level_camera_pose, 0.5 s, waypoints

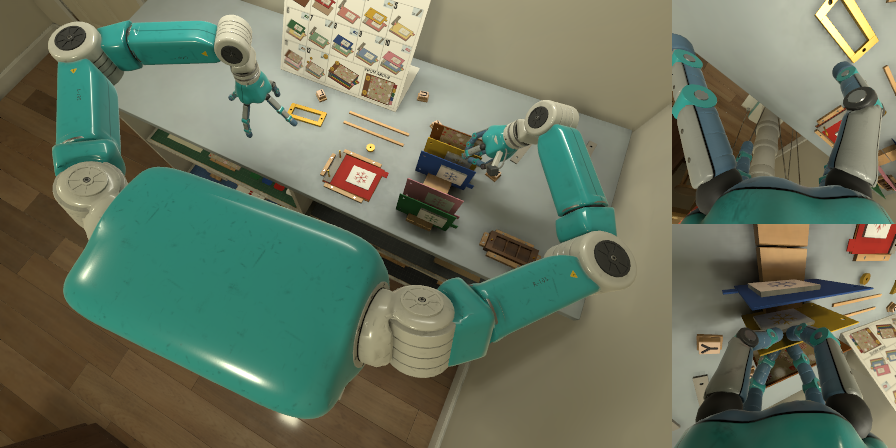R 299 745 453, -40 89 21, -23 -32 92, 11, tips 0 -11 123, 13 0 123, 0 13 123, -13 0 123. L -231 682 560, 0 100 0, 46 0 89, 124, tips 0 69 123, 96 0 109, 0 -69 123, -95 0 110. Base. Camera 845, -6 94 34, 100 6 0
R575686363460589521477468592011t500500500i500500500m500500500r500500500 L442671390500600500546500589124t500500500i500500500m500500500r500500500 B500500500

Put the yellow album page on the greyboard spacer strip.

R575686363460590520477469592000t500515494i480500491m500480491r520500491 Lr498500499
